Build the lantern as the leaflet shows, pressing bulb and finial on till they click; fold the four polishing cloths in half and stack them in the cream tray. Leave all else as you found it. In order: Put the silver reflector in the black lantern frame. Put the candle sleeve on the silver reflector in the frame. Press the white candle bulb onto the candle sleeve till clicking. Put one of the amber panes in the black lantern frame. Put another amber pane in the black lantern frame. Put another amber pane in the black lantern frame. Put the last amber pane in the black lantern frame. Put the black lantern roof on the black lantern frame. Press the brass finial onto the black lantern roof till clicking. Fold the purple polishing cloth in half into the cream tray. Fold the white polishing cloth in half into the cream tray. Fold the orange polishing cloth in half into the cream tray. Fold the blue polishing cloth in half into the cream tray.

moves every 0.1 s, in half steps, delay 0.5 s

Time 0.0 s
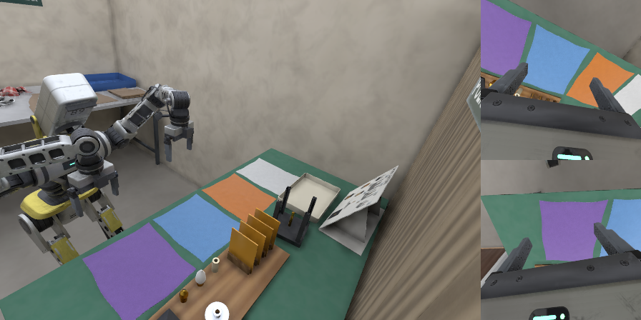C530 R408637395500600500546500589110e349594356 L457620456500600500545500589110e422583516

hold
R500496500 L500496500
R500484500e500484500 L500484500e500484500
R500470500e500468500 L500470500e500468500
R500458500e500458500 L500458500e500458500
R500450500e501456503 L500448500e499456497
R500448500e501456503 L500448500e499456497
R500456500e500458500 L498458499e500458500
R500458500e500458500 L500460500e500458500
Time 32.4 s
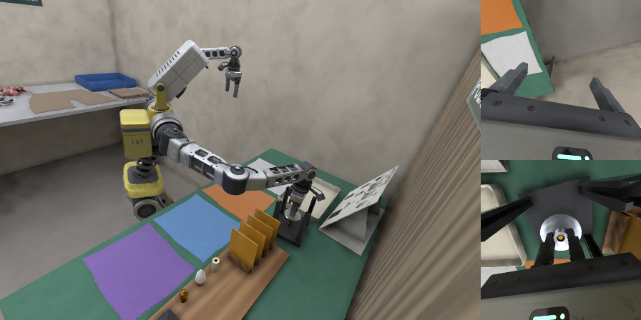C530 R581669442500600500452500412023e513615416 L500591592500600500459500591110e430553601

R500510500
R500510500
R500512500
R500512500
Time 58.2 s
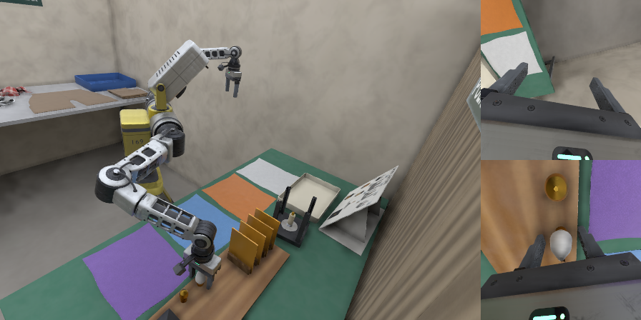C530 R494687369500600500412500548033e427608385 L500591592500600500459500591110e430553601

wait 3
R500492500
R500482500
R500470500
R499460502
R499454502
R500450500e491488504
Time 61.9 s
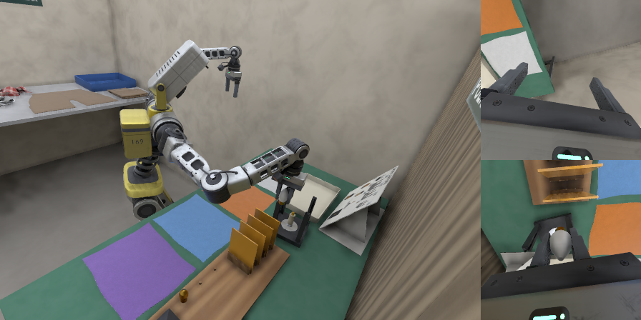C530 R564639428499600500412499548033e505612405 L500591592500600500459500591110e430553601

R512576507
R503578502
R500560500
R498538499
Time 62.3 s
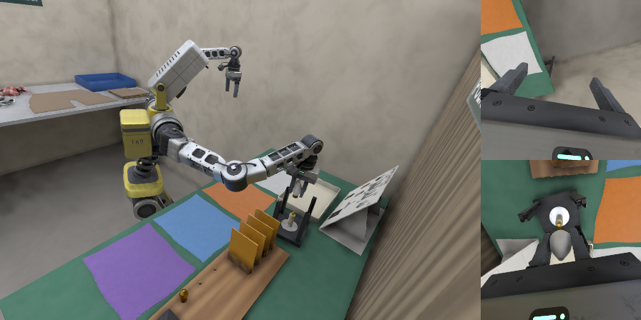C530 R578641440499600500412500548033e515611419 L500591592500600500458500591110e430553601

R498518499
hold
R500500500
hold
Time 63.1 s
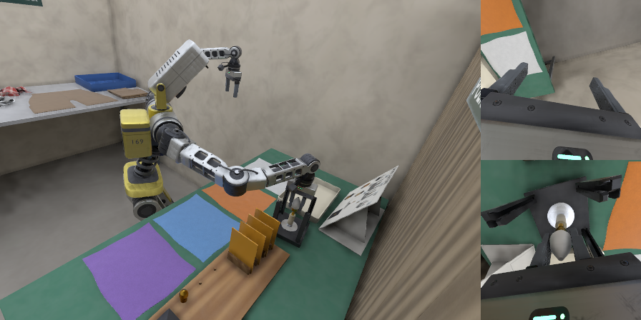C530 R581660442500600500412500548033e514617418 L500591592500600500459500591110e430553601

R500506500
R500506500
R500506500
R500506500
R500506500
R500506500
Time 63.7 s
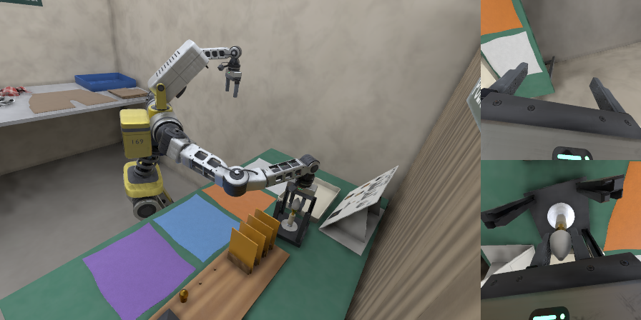C530 R581662442500600500412500548033e514618418 L500591592500600500459500591110e430553601

R500508500
R500508500
R500506500
R500506500
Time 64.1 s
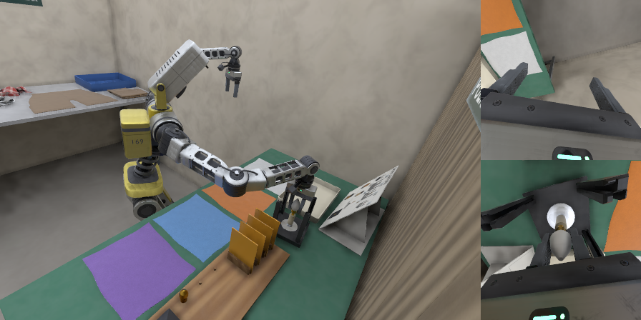C530 R581663442500600500412500548033e514618418 L500591592500600500459500591110e430553601

R500508500
R500506500
R500506500
R500506500
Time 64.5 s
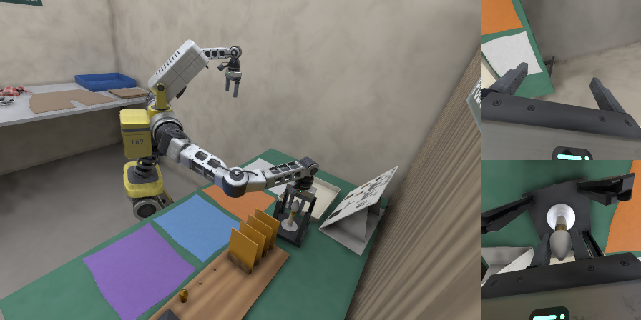C530 R581664442500600500412500548033e514619418 L500591592500600500459500591110e430553601

R500506500
R500506500
hold
hold
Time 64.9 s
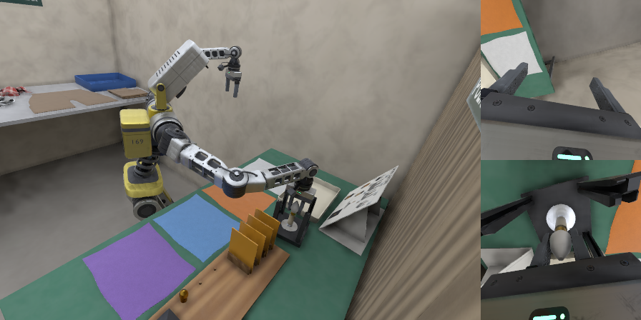C530 R581666442500600500412500548033e513619418 L500591592500600500459500591110e430553601

R500510500
R500514500
R500520500
R500522500
R500524500
R500526500
hold
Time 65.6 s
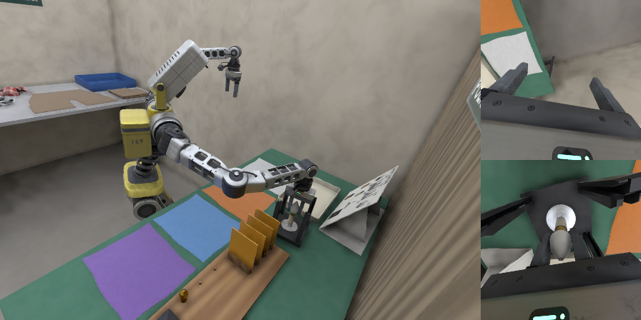C530 R581666442500600500412500548033e513620418 L499591592500600500459500591110e430553601

R500528500
hold
hold
hold
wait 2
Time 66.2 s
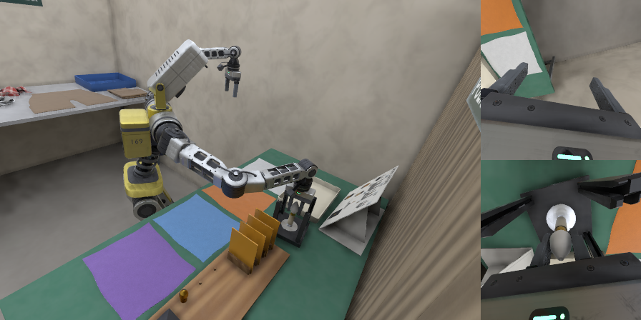C530 R581666442501600500413501549033e513620417 L499591592500600500459500591110e430553601

hold
R502512501
R500520500
R499522502
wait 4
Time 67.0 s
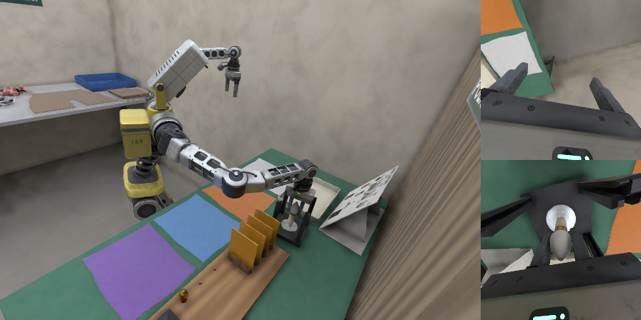C530 R581666442501600500413500548033e513620417 L499591592500600500459500591110e430553601

R500516500
R500508500
R500504500
R499498502
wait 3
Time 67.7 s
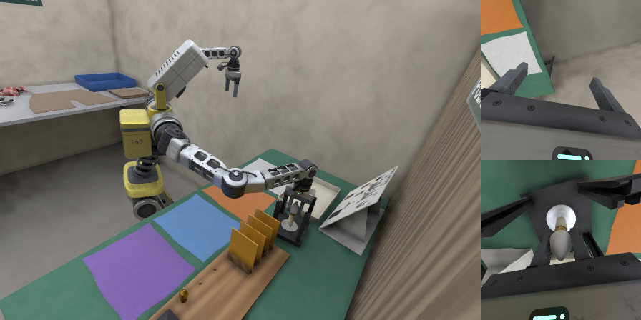C530 R581666442500600500413500548033e513620417 L499591592500600500459500591110e430553601

hold
hold
R500498500500500500524
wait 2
R500500500
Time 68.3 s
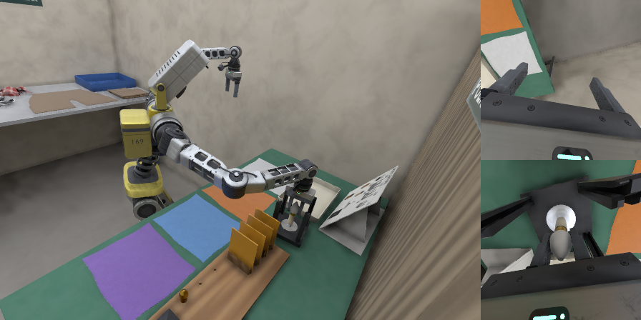C530 R581666442500600500413500548033e513620417 L500590592500600500459500591110e430553601

hold
hold
R500500500
R500490500e502490501 L500490500e500490500
R500474500e502474501 L500474500e500474500
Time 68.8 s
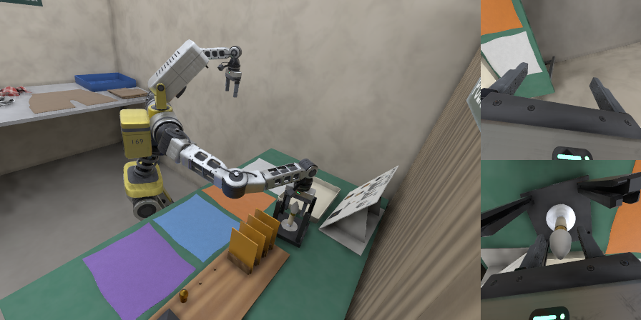C530 R581666442500600500413500548057e513619417 L500591592500600500459500591110e430553601

R500460500e502460501 L500458500e501462498
R500450500e502456501 L500450500e502458497
R500452500e502458501 L500452500e501458498
R500458500e500458500 L500458500e500458500
R500462500e500458500 L500462500e500458500
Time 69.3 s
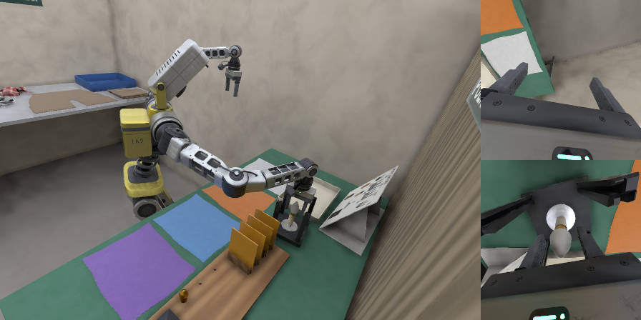C530 R581663442500600500413500548057e513617417 L500588592500600500458500591110e430550601

R500468500e500462500 L500470500e498460503
R500484500e500476500 L500484500e498474503
Le498492503
hold
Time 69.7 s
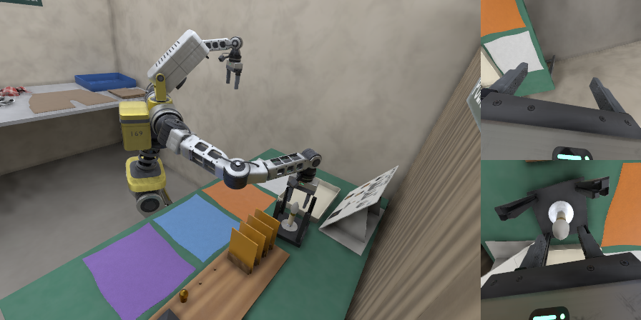C530 R581653442500600500413500548057e513607418 L500577592500600500459500591110e431541600

hold
hold
R498480496500500500466
R495462493500498500500
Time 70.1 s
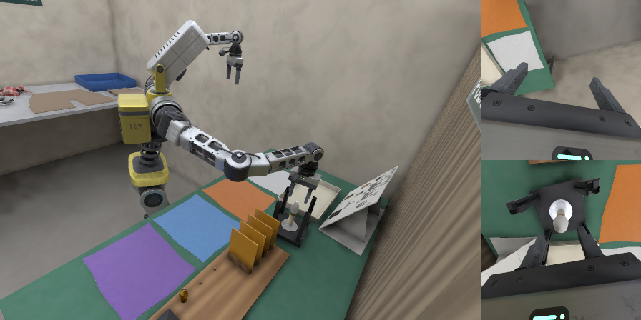C530 R581649442500600500413500548057e513602417 L500573592500600500459500591110e430535601

R489462487497490501500
R482474483494480499500
R479486481492474498500
R475498479489470499500
R475502479489468499500
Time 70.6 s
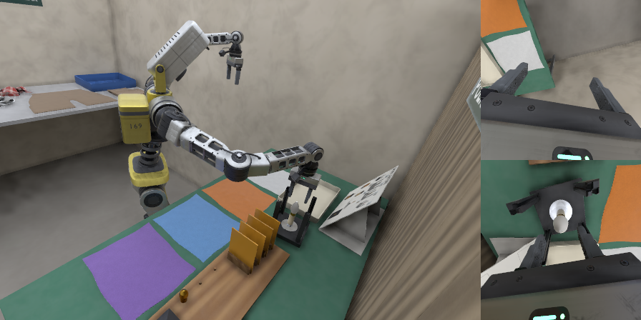C530 R581646441500600500412500548036e513601417 L500573592500600500459500591110e430536601

R477504480489468499500
R477504480491468500500
R476502482491470500500
R476502482489470499500
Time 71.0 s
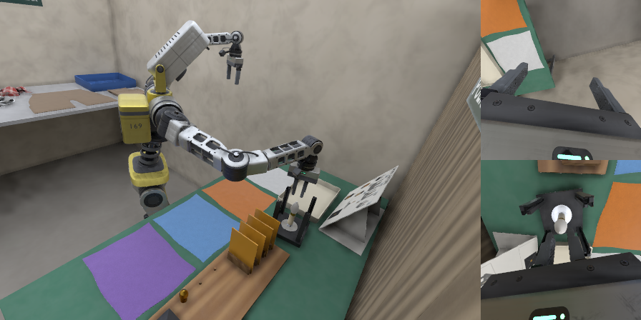C530 R576641438502600495406503534023e510599412 L500573592500600500459500591110e430536601

R477502480490468497500
R477502480490468497500
R477504480489468499500
R477504480489470499500
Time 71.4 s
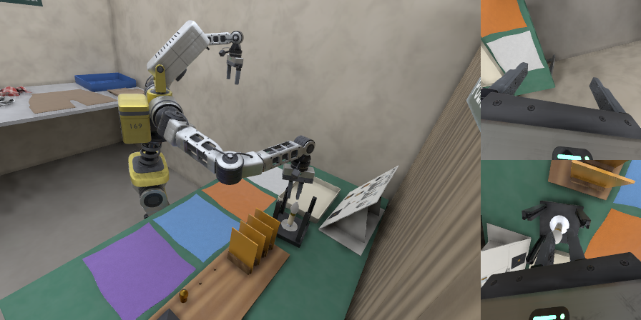C530 R571642433505599488401506510023e505598406 L500573592500600500459500591110e430536601

R477502480489470499500
R476502482491468500500
R478502483492468498500
R479502481490468497500
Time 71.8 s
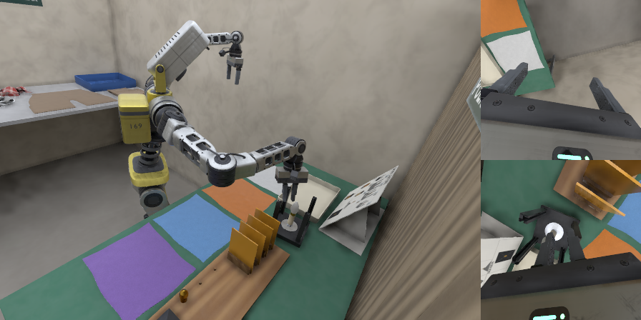C530 R566642429511598482401508485023e499596400 L500573592500600500459500591110e430536601

R477502480489468499500
R476502482489470499500
R478502483489470499500
R479502481489468499500
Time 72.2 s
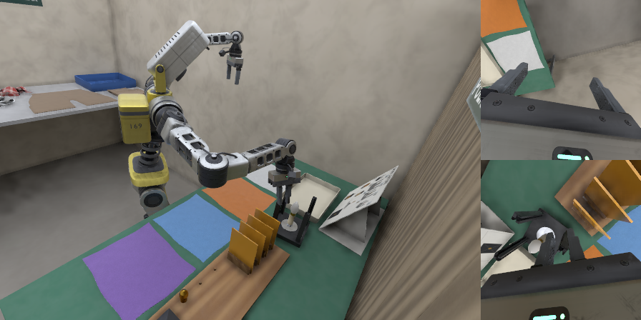C530 R561643425517596478408507461023e492594394 L500573592500600500459500591110e430536601

R479502481492468498500
R479508484492472498500
R484514488492478498500
R491522495496488500500
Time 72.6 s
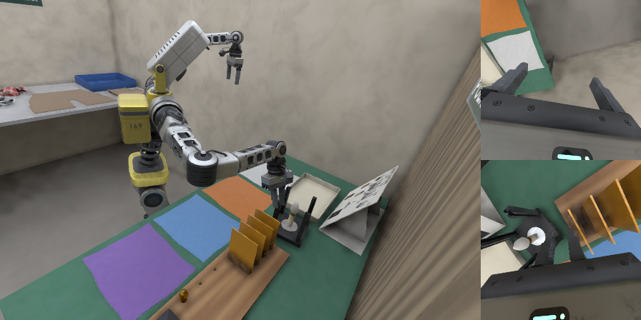C530 R556643421524594475420505440023e485590390 L500573592500600500459500591110e430536601

R498526496
R500518500
R500506500
hold
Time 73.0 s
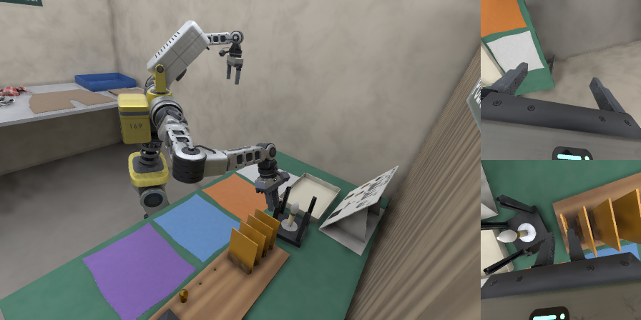C530 R551645417531592475436501424023e477585387 L500573592500600500459500591110e430536601

hold
R500508500
R500518500
R500528500
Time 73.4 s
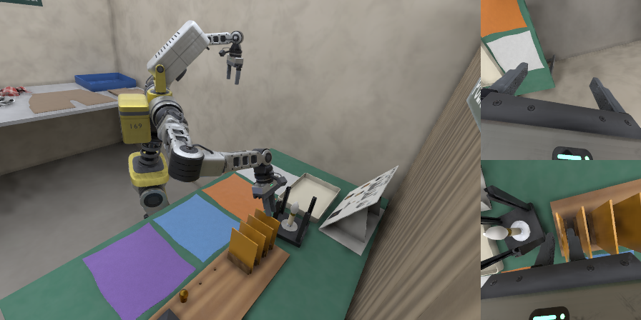C530 R551649417532591475438500422023e477585387 L500573592500600500459500591110e430536601

R500536500
R500538500
R500538500
R500528500
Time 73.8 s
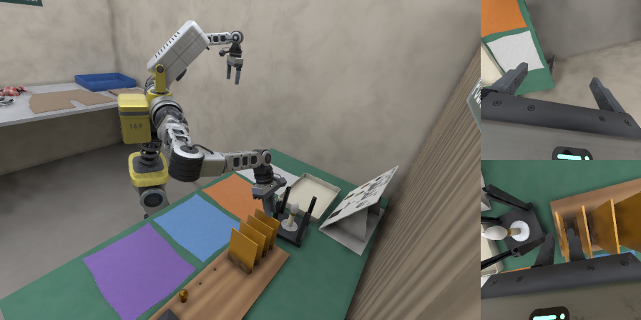C530 R550651417532591475438500422023e478586387 L500573592500600500459500591110e430536601

R500516500
R498508499
hold
hold
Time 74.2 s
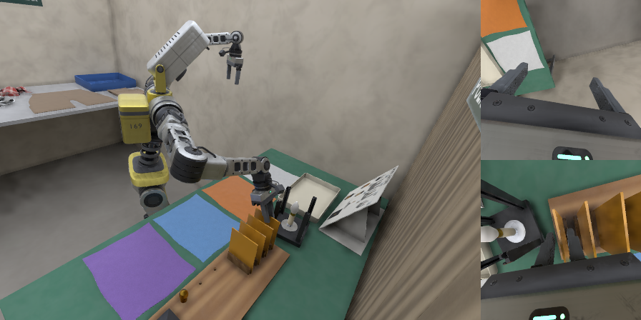C530 R550659417532591475438500422023e479587387 L500573592500600500459500591110e430536601

hold
R502500501500500500492
hold
R500498500500500500494
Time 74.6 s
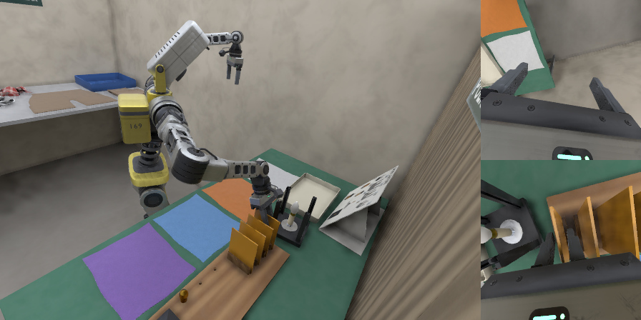C530 R550661416532591475438500422023e480587388 L500573592500600500459500591110e430536601

hold
R500500500500500500497
hold
R500500500500500500497
hold
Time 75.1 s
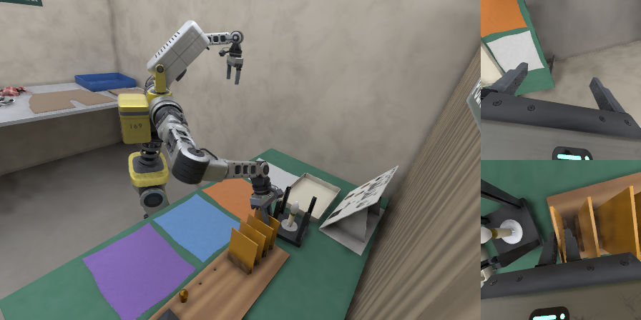C530 R550661417532591475438500422008e480587388 L500573592500600500459500591110e430536601

hold
hold
R500492500
R500480500
